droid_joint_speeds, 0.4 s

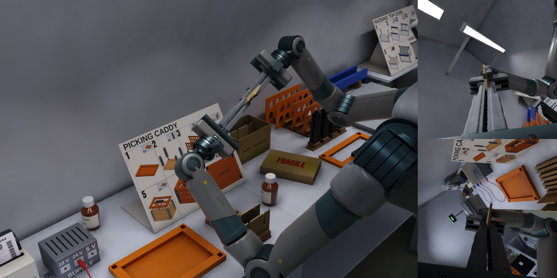R joints 58 12 -31 108 -94 80 118, 573 102 379, 1 92 -40, -69 -29 -66, 4. L joints 26 17 8 109 -56 75 -91, 541 149 392, 1 -92 39, -70 -29 -66, 3. Torso joints 759. Base. Camera -241 1135 985, 60 -63 -49, -74 -67 -3

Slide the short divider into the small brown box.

[0.00, 0.00, 0.00, 0.00, 0.00, 0.00, 0.00, 1.00, 0.00, 0.00, 0.00, 0.00, 0.00, 0.00, 0.00, 0.77, 0.000, 0.000, 0.000, 0.000]
